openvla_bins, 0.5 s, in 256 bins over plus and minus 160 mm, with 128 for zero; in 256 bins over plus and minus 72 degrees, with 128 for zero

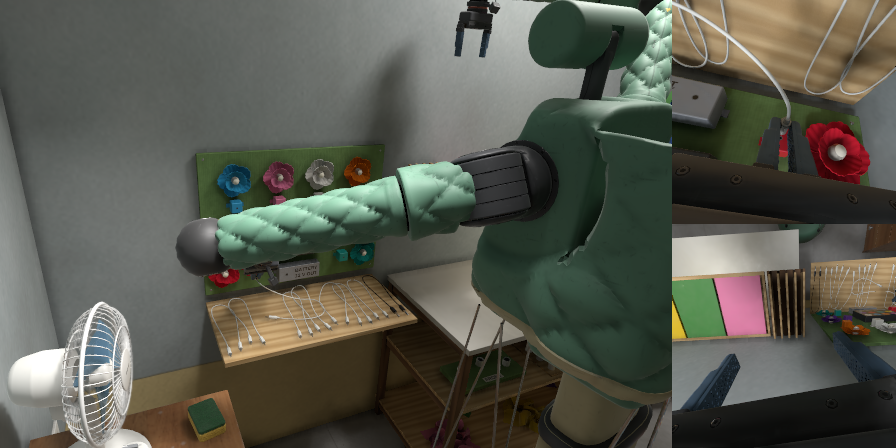R 443 -562 1473, -5 92 38, -83 17 -53, 110. L -277 178 1550, -30 49 82, -91 11 -40, 10. Base. Camera 906, 5 -92 -38

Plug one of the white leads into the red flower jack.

128 128 128 128 128 128 255 129 128 128 128 128 128 0 128 128 128
